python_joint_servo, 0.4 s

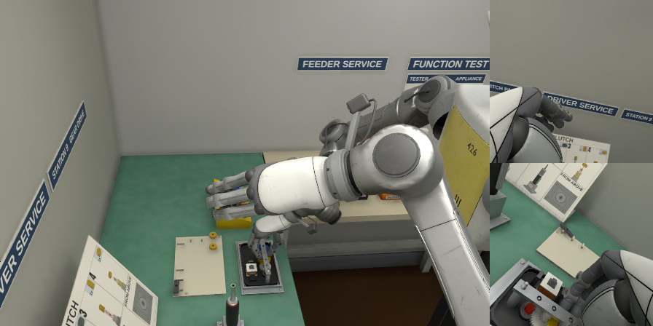R joints 32 41 -73 117 2 -75 80, 526 -106 858, 4 0 -100, 99 13 4, 11, tips 16 36 133, 25 63 135, 7 63 135, -11 47 60. L joints 45 75 -7 135 68 -79 105, 587 266 1394, 34 -66 -67, -90 -43 -3, 104, tips 9 10 133, 25 -112 135, 7 -113 135, -11 -113 131. Torso joints 832. Camera 600 762 1776, 0 -83 -56, -100 -2 4
right.servo_j([0.551, 0.717, -1.274, 2.051, 0.034, -1.306, 1.388])
right.gripper.move(0.011)
right.move_thumb(0.016, 0.036, 0.133)
right.move_index(0.025, 0.063, 0.135)
right.move_middle(0.007, 0.063, 0.135)
right.move_ring(-0.011, 0.047, 0.060)
left.servo_j([0.789, 1.304, -0.115, 2.350, 1.193, -1.381, 1.831])
left.gripper.move(0.104)
left.move_thumb(0.009, 0.010, 0.133)
left.move_index(0.025, -0.112, 0.135)
left.move_middle(0.007, -0.113, 0.135)
left.move_ring(-0.011, -0.113, 0.131)
torso.move(0.832)

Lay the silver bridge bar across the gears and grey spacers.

right.servo_j([0.550, 0.717, -1.274, 2.050, 0.033, -1.305, 1.388])
right.gripper.move(0.018)
right.move_thumb(0.016, 0.032, 0.134)
right.move_index(0.026, 0.067, 0.135)
right.move_middle(0.007, 0.068, 0.135)
